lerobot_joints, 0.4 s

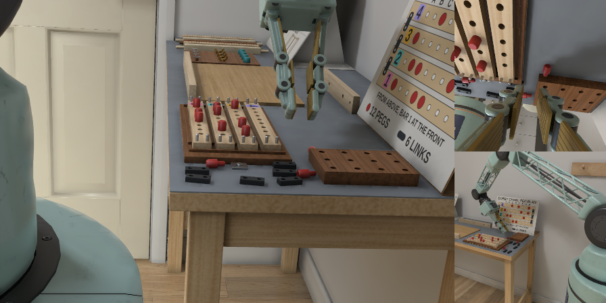R joints 24 61 70 -14 90 -17, 694 -381 84, -68 3 -73, -2 -100 -1, 24. Torso joints 105. Camera -285 -147 327, 94 -12 -32, -10 -99 6
{"j1.pos": 23.6, "j2.pos": 60.9, "j3.pos": 70.2, "j4.pos": -14.4, "j5.pos": 89.5, "j6.pos": -17.0, "grip.pos": 13, "t1.pos": 104.5}

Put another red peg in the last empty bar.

{"j1.pos": 23.4, "j2.pos": 71.0, "j3.pos": 56.6, "j4.pos": -19.4, "j5.pos": 106.1, "j6.pos": -18.2, "grip.pos": 13, "t1.pos": 104.6}
